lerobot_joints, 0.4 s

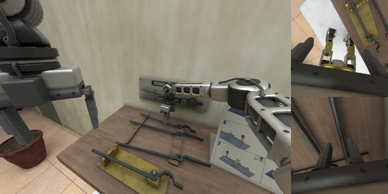R joints 101 44 -114 70 -76 77 -16, 541 -328 869, 0 0 -100, 61 -79 -1, 34. L joints 127 29 -89 106 -54 99 -100, 333 74 1109, 0 0 -100, 0 -100 0, 110. Torso joints 348. Base. Camera 126 -32 1254, 85 -32 -42, -35 -94 0
{"right_j1.pos": 101.0, "right_j2.pos": 44.3, "right_j3.pos": -114.4, "right_j4.pos": 69.6, "right_j5.pos": -76.2, "right_j6.pos": 77.5, "right_j7.pos": -15.7, "right_grip.pos": 31, "left_j1.pos": 126.7, "left_j2.pos": 29.1, "left_j3.pos": -89.3, "left_j4.pos": 105.6, "left_j5.pos": -53.8, "left_j6.pos": 98.5, "left_j7.pos": -100.4, "left_grip.pos": 100, "t1.pos": 347.6, "forward.pos": 0.0, "left.pos": 0.0, "turn_left.pos": 0.0}

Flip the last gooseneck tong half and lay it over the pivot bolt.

{"right_j1.pos": 98.4, "right_j2.pos": 41.4, "right_j3.pos": -116.6, "right_j4.pos": 64.9, "right_j5.pos": -74.6, "right_j6.pos": 74.0, "right_j7.pos": -18.5, "right_grip.pos": 27, "left_j1.pos": 126.8, "left_j2.pos": 29.1, "left_j3.pos": -89.2, "left_j4.pos": 105.5, "left_j5.pos": -53.7, "left_j6.pos": 98.6, "left_j7.pos": -100.4, "left_grip.pos": 100, "t1.pos": 346.7, "forward.pos": -0.2, "left.pos": 0.0, "turn_left.pos": 0.0}
